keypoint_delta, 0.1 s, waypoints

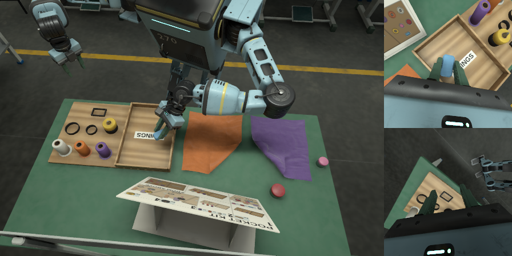R -499 738 750, 0 100 0, 66 0 75, 56. L -124 798 469, -49 82 -30, -52 0 85, 28. Base. Camera 920, 0 85 52, 100 0 0

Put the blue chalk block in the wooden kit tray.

L413499539497500524477500524
